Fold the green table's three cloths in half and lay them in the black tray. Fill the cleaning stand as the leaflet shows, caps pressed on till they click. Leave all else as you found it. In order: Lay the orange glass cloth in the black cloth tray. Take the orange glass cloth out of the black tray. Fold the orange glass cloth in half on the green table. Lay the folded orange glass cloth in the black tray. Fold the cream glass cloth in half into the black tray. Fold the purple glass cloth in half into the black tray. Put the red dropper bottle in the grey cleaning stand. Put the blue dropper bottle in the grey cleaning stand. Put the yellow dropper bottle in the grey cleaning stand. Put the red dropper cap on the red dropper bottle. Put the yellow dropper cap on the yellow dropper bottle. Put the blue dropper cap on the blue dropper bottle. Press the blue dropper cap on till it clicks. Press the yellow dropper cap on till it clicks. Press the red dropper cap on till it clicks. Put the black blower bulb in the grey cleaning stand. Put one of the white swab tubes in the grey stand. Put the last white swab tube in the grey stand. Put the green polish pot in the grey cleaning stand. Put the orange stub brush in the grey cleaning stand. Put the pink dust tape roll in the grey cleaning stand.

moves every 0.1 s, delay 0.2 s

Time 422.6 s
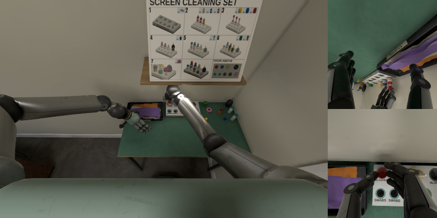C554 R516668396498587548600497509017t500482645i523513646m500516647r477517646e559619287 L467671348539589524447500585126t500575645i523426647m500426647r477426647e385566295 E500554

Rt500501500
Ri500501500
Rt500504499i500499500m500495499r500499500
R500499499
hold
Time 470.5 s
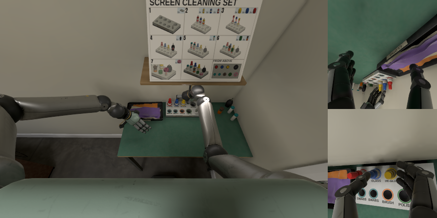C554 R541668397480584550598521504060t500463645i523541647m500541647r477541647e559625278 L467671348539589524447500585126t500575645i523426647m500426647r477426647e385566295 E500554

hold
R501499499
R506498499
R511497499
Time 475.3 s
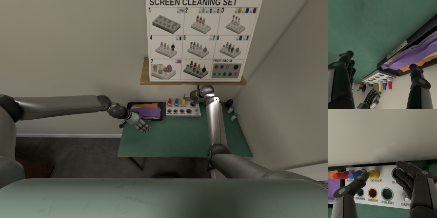C554 R554667396482585550598519503063t500459645i523540647m500540647r477540647e563625278 L467671348539589524447500585126t500575645i523426647m500426647r477426647e385566295 E500554

R476495495500507495500
R475498496500506498500
R475498497500505499500
R475498498500504499500
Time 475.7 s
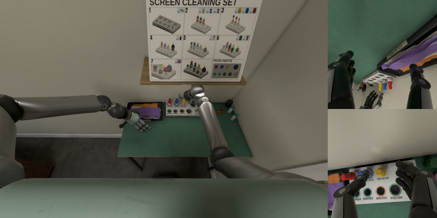C554 R545664395495585552599510493062t500459645i523539647m500539647r477540647e566626276 L467671348539589524447500585126t500575645i523426647m500426647r477426647e385566295 E500554

R473499499
R474501500
R479502501501500503500
R486505501501500506500e490499501
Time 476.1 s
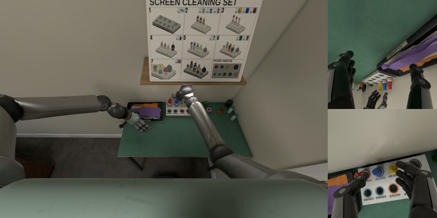C554 R534664394500585552599508487062t500459645i523539647m500539647r477540647e565625278 L467671348539589524447500585126t500575645i523426647m500426647r477426647e385566295 E500554

R493508501500500507500e491501498
R499509501500500507500e492502497
R501506499e494501498
hold
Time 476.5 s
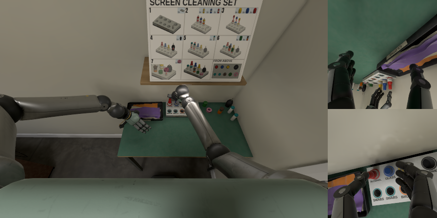C554 R527666395494585552598515487062t500459645i523539647m500539647r477540647e561624279 L467671348539589524447500585126t500575645i523426647m500426647r477426647e385566295 E500554

hold
hold
hold
R502500499
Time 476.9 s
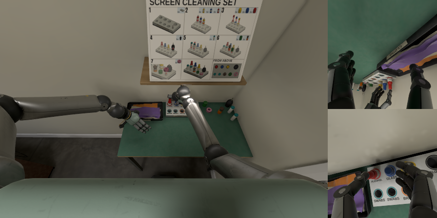C554 R526668395491585552597519487062t500459645i523539647m500539647r477540647e560625278 L467671348539589524447500585126t500575645i523426647m500426647r477426647e385566295 E500554

R502501498
R502503498
R502504498
R503505498500500500500
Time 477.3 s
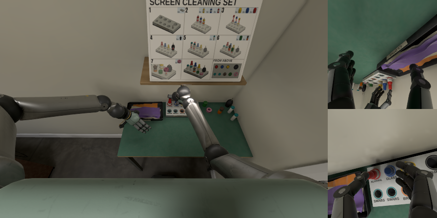C554 R527668395491585553597519487063t500459645i523539647m500539647r477540647e560625278 L467671348539589524447500585126t500575645i523426647m500426647r477426647e385566295 E500554

R503506498
R503507498
R503508498t500504499
Rt500506499
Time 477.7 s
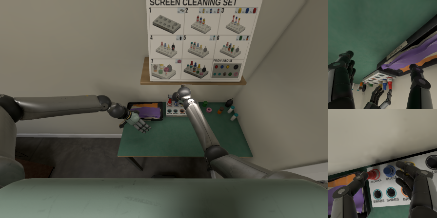C554 R527668395490584553597520487065t500457645i523539647m500539647r477540647e560625277 L467671348539589524447500585126t500575645i523426647m500426647r477426647e386566295 E500554

hold
Rt500507500
Rt500507500
Rt500508500
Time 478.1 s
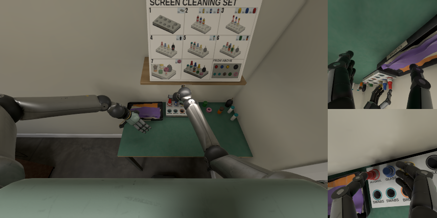C554 R527669396489584554597521487066t500456644i523539647m500539647r477540647e560625277 L467671349539589524447500585126t500575645i523426647m500426647r477426647e386566296 E500554

hold
Rt500509501
hold
R502507497t500509501
R501506497t500509500
R501503497t500509500
R500501498t500509500
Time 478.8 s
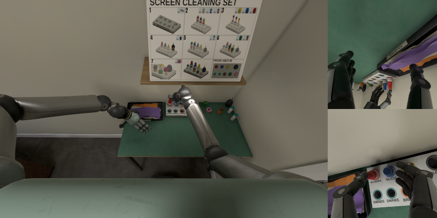C554 R527668396489584554597521487064t500458645i523539647m500539647r477540647e560625277 L467671349539589524447500585126t500575645i523426647m500426647r477426647e386566296 E500554

R500499499
R501498498
R501496498t500505499
Rt500503499
